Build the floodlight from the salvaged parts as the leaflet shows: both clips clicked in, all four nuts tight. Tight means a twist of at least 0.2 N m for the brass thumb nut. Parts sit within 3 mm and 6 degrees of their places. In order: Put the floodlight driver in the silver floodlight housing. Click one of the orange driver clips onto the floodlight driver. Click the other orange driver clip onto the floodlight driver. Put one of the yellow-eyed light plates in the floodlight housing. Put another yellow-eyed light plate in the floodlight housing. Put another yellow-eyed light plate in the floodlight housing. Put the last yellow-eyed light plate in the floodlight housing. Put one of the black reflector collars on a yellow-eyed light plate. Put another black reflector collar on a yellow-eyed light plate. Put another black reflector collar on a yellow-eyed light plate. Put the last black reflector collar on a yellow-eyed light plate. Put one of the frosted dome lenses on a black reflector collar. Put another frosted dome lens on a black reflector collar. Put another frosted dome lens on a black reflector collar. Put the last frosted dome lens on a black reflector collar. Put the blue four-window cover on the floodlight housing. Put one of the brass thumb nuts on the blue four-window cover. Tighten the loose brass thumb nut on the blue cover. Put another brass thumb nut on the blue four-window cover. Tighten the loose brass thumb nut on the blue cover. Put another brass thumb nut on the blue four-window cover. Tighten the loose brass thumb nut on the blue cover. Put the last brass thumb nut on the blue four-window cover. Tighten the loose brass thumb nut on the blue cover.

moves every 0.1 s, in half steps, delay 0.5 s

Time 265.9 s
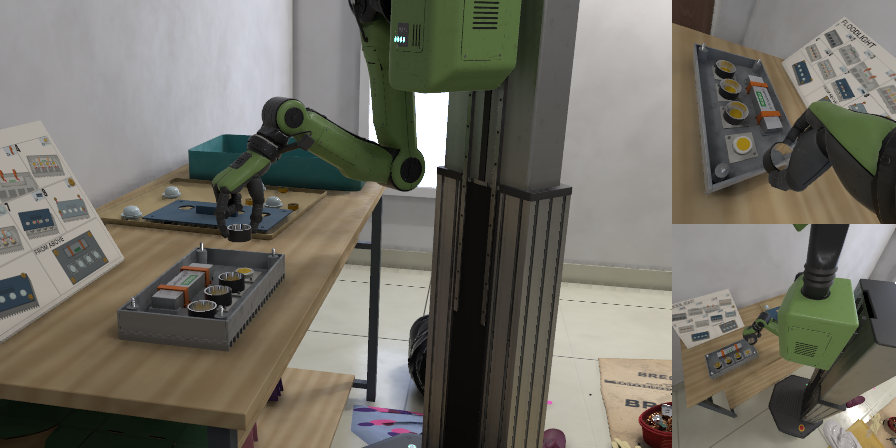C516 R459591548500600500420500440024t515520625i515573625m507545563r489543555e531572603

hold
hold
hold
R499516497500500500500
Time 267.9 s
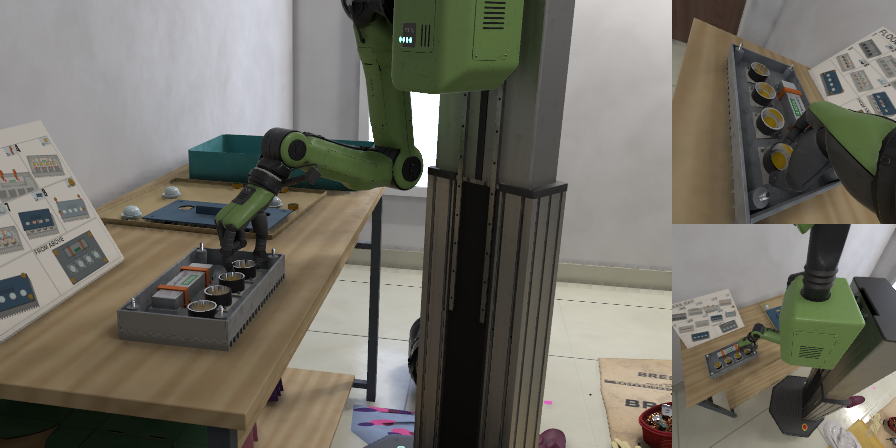C516 R461604539500600500426500433025t515519625i515574625m507545563r489543555e532572603

Rt500497500i500503500
Rt500497500
Rm500500501r500499501
Rm500499505r500499505
R500498500m500500506r500499506
R500484500m500500506r500499505
R500470500m500500505r501499505
R500462500m500499505r501499504
R500462500r500499504
R500468500t500501500r500499502
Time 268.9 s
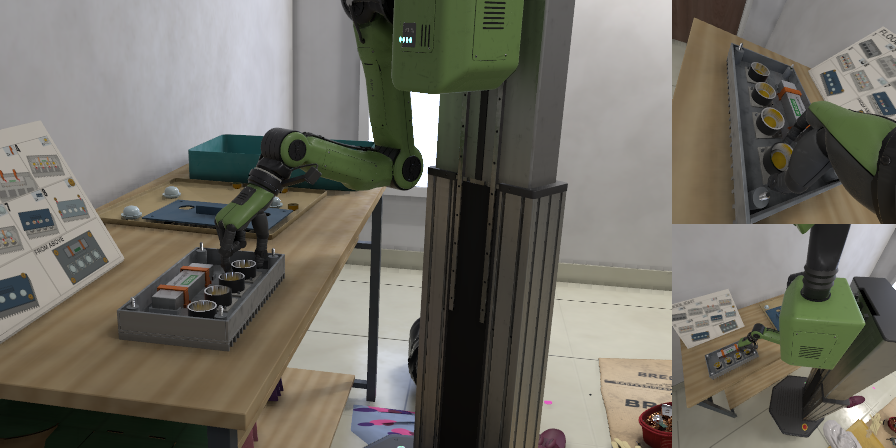C516 R461604539500600500426500433030t515516625i515577625m507545566r489542558e532572603

R500476500
R500486500
hold
hold
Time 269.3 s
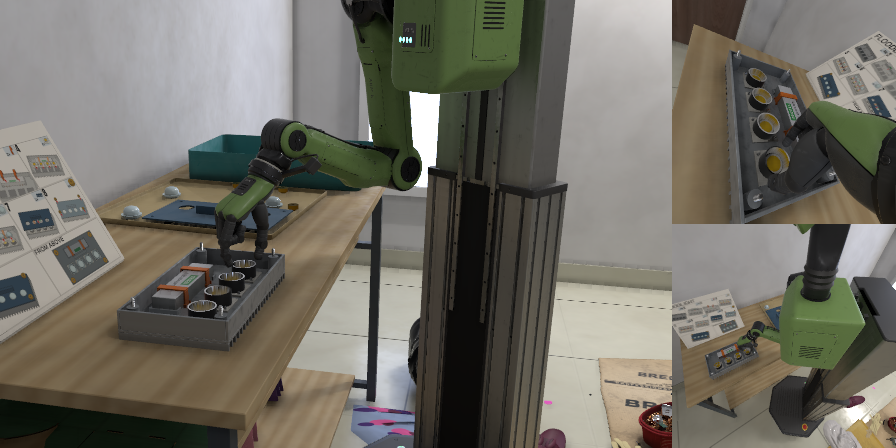C516 R461597539500600500426500433029t515516625i515577625m507544573r490541564e530572602

hold
hold
hold
R498502499
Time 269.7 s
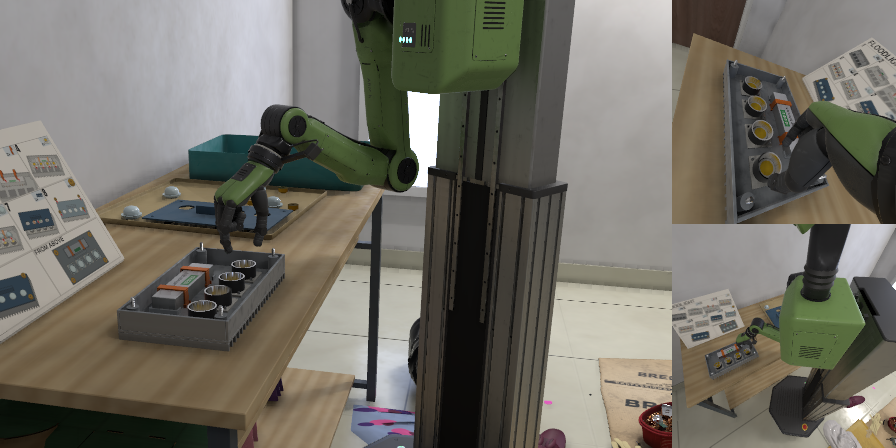C516 R461593539500600500426500433029t515516625i515577625m507544574r490540566e529572601

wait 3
B500500498
B500500491
B500500480
B500500469
B500500459
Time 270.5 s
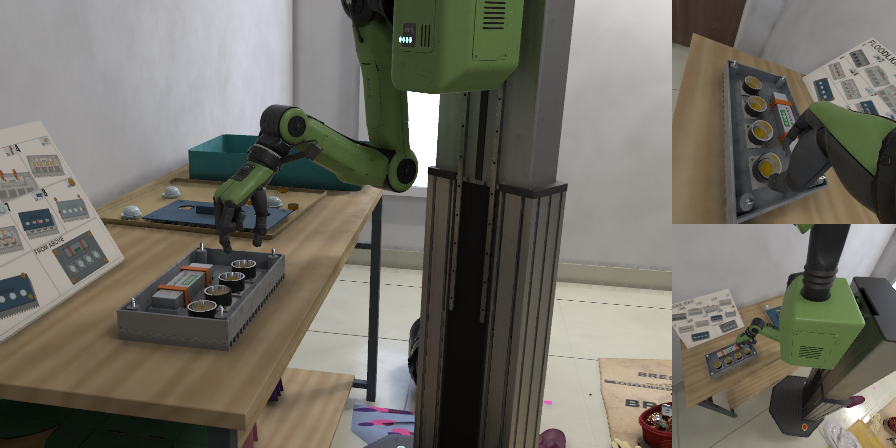C516 R461593539500600500426500433029t515516625i515577625m507544574r490540566e529572601

R501498503 B500500450
B500500442
B500500435
B500500429
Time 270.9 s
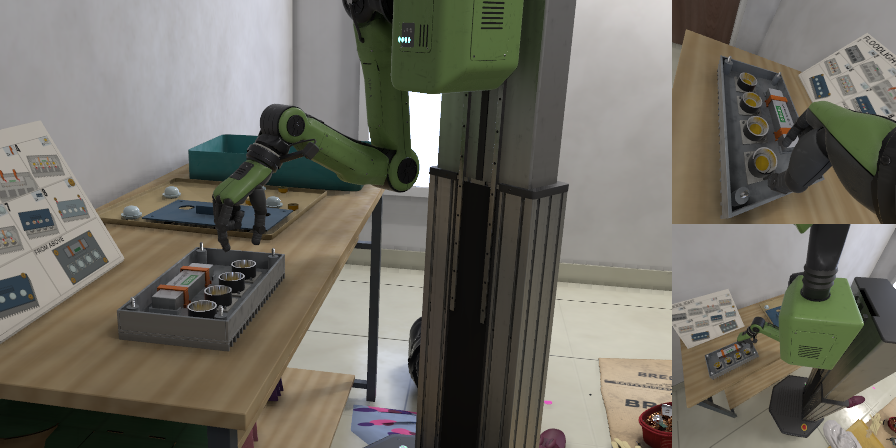C516 R459593544500600500422500437029t515516625i515577625m507544574r490540566e530572602

B500500424
B500500421
B500500420
R499500502500502500500 B500500420
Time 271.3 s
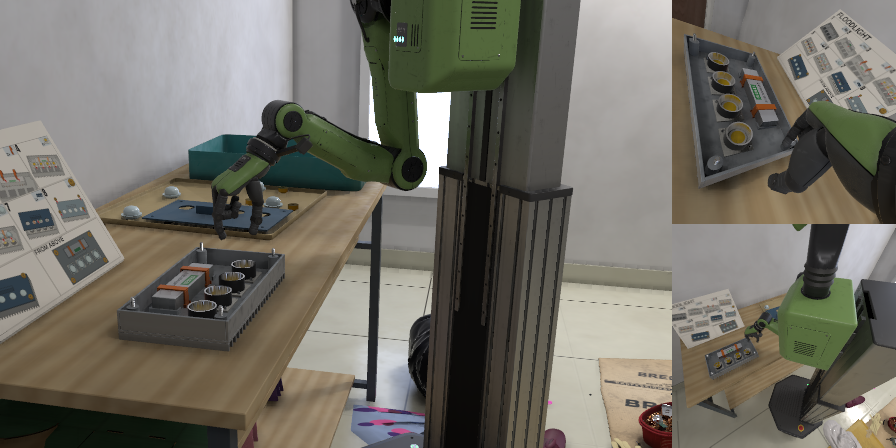C516 R456593561500600500413500451029t515516625i515577625m507544574r490540566e536572607

B500500421
R500500500500500500500 B500500423
B500500427
B500500433
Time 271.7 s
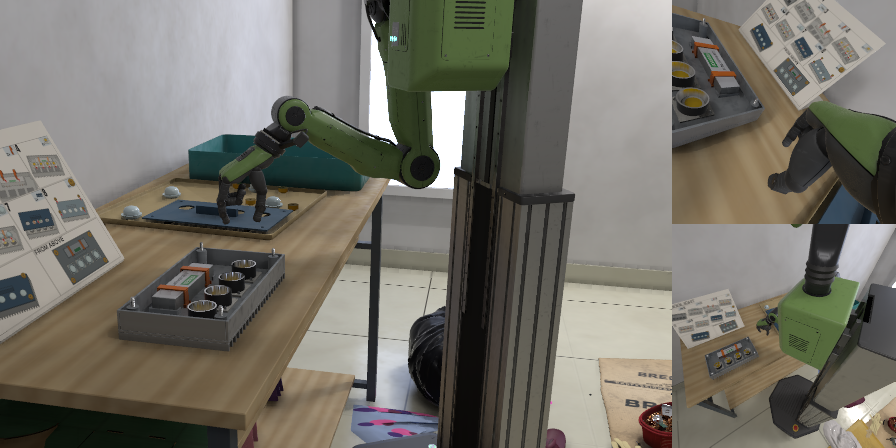C516 R456593586500600500404500473029t515516625i515577625m507544574r490540566e544572611

B500500440
B500500448
B500500457
B500500466
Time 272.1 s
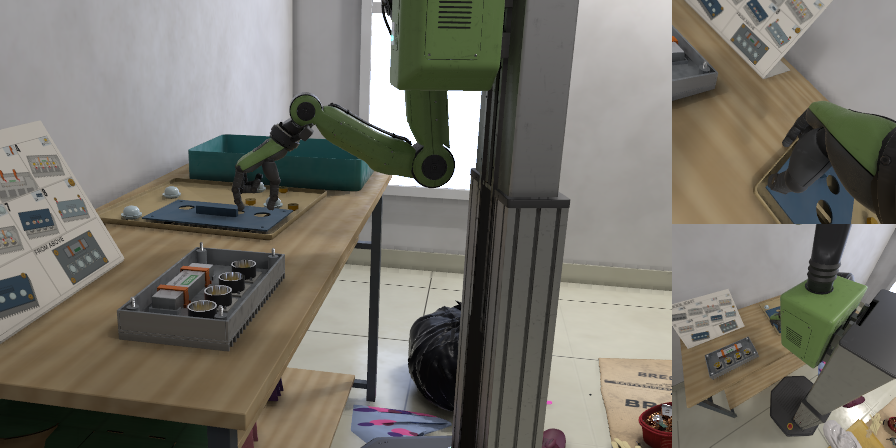C516 R461593609500600500400500496029t515516625i515577625m507544574r490540566e553572614

R498500499 B500500476
B500500487
R498500499
hold
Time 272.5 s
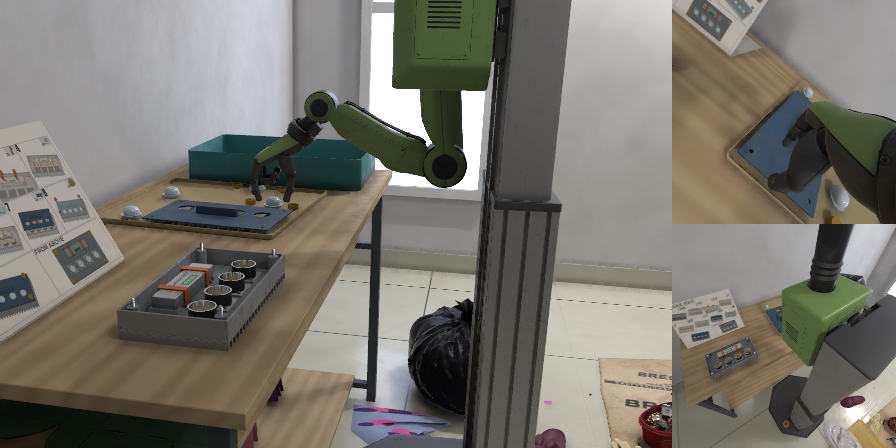C516 R468593624500600500401500512029t515516625i515577625m507544574r490540566e559572614

hold
hold
R494500515500504500500 B500500500
R486502529503510499500
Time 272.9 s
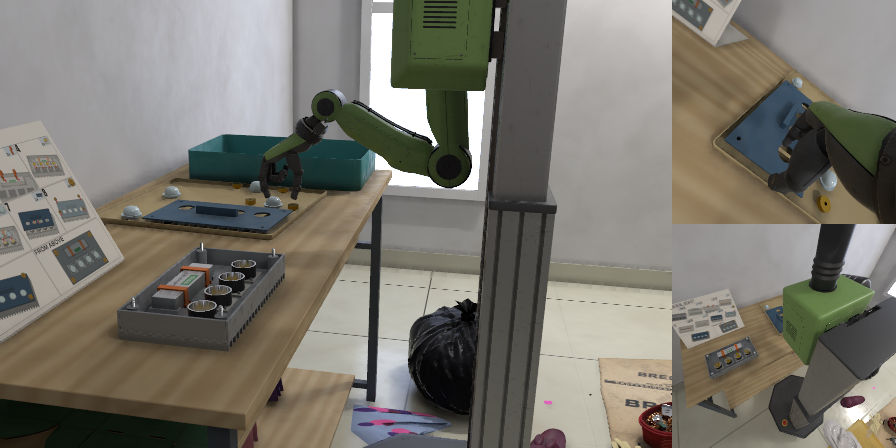C516 R470593628500600500401500517029t515516625i515577625m507544574r490540566e561572614

R480504544503514499500
R478504556503518499500
R474504568503522499500
R473504574503524499500
R471502578503524499500
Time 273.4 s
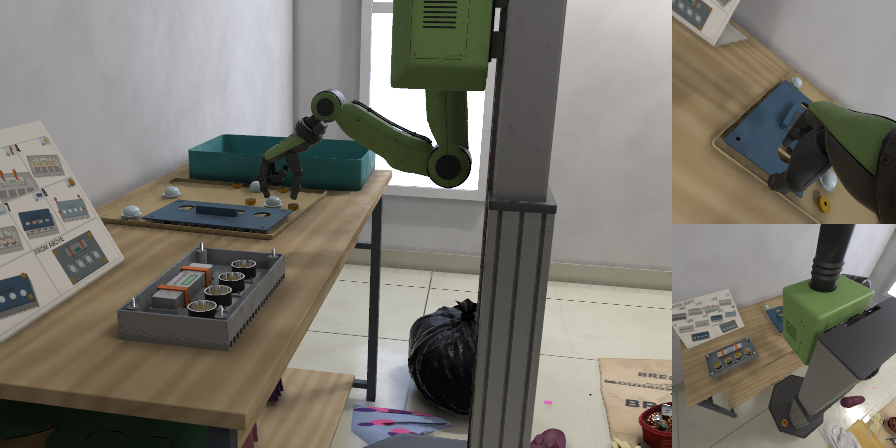C516 R469593630500600500402500519029t515516625i515577625m507544574r490540566e560572617

R473502579503526499500
R474500579503526499500
R476500580503526499500
R476498580503526502500
